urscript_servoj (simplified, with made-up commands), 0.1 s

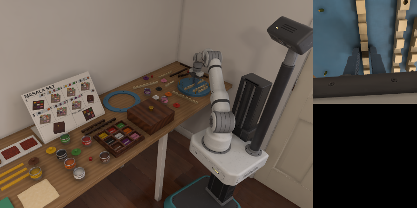R joints 122 56 63 0 61 50, -309 -587 899, 0 0 -100, -14 99 0, 19. Torso joints 509. Base. Camera 916 570 1859, -48 -66 -58, -82 57 5
servoj([2.1329, 0.9773, 1.1071, 0.0030, 1.0571, 0.8658])
rq_move(210)
set_torso([0.509])
set_base([0.000, 0.000, 0.0000])

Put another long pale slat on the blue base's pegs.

servoj([2.1272, 0.9166, 1.1396, 0.0030, 1.0851, 0.9152])
set_base([0.000, 0.000, 0.0001])
